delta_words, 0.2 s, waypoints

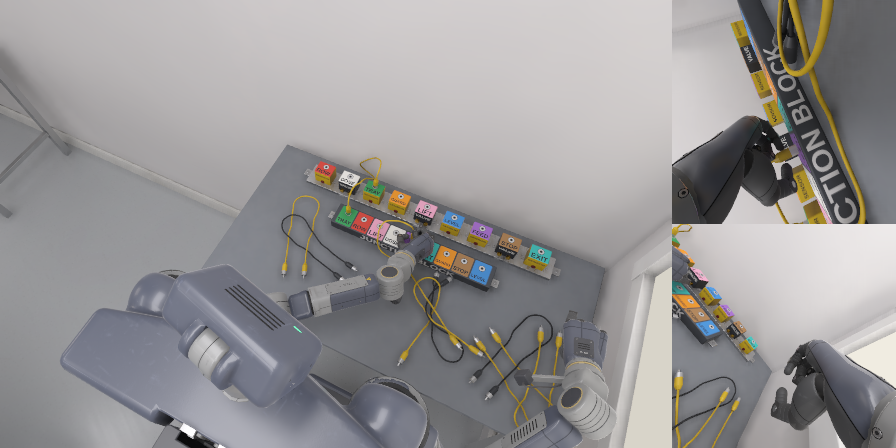R 469 993 267, 32 91 27, 19 -34 92, 11, tips 17 29 106, 17 65 108, 6 43 74, -10 40 66, -22 39 60. L 183 1180 626, -15 41 90, -99 -5 -14, 11, tips 18 -29 106, 18 -66 108, 7 -43 72, -10 -41 61, -22 -40 56. Base. Camera 1236, -3 87 49, 100 3 0

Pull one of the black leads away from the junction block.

R right 1 near 1 open 1t500499500i500500500m500500500r500500500l501501499 L right 1 up 3 near 1 tipaway 0 open 1t500500500i500499500m500499501r500500502l500500501 B500501500
